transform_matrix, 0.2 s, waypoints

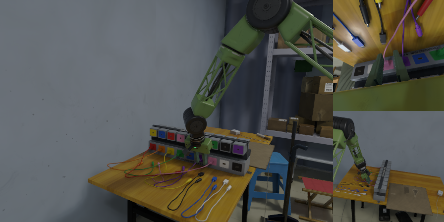R 832 -149 55, 0 -40 -92, 100 0 0, 26. Base. Camera 457 751 472, 53 -83 -18, -84 -54 1
matrix: 0.002 1.000 0.003 0.832 0.916 -0.001 -0.402 -0.149 -0.402 0.004 -0.916 0.055; gripper: 0.026
base: 0.000 0.000 0.000

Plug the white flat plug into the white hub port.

matrix: 0.002 1.000 -0.003 0.782 0.917 -0.003 -0.400 -0.142 -0.400 -0.002 -0.917 0.052
